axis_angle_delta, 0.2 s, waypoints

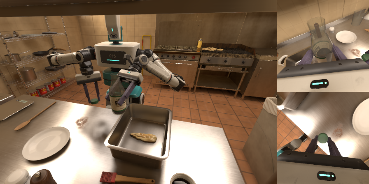R 451 0 118, 6 8 -99, 61 -79 -3, 43. L 561 192 216, 81 -29 -50, -35 -93 -4, 71. Camera 1013 435 536, -84 -24 -49, -27 96 -1

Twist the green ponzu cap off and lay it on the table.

right position: -0.5 -0.9 -5.4; rotation: -0.75 0.57 -0.33 4.6; gripper: 3.3
left position: -0.5 -0.3 0.1; rotation: -0.57 0.15 0.81 8.0; gripper: 6.1
